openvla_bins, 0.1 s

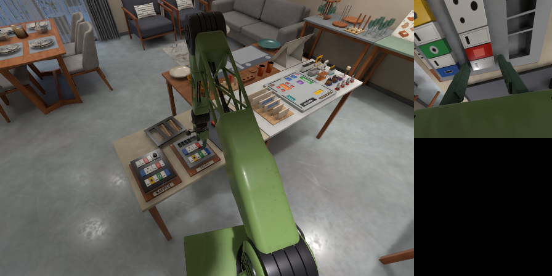R -35 35 1217, 0 66 75, -55 -63 55, 59. Head -11 49. Camera 987, 0 -66 -75

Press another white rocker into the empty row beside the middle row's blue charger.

139 119 126 128 128 128 151 128 128
